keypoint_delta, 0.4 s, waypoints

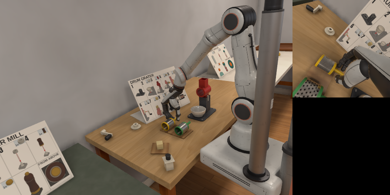R 105 616 1139, 19 97 -18, -70 26 66, 26, tips 22 44 177, 34 93 178, 9 90 178, -14 57 94, -31 56 85. Base. Camera 1480, -4 37 93, 99 11 0

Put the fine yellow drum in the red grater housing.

R500502499491504510509496494t499506500i500492500m500492500r500500500l500500500
